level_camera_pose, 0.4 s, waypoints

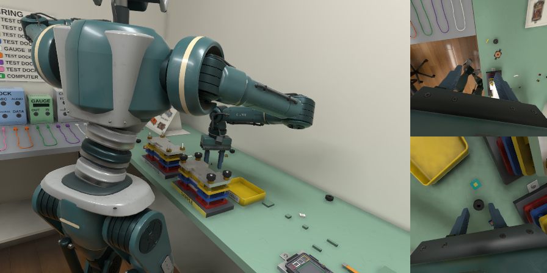R 74 405 951, -1 100 1, -96 -1 -27, 44. L -351 141 1159, 0 100 1, 96 0 28, 72. Base. Camera 1269, 3 29 96, 99 -11 0
R519601488499600501404499473044 L412535540500600501596500528072 B500500500

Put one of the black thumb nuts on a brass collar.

R519608488
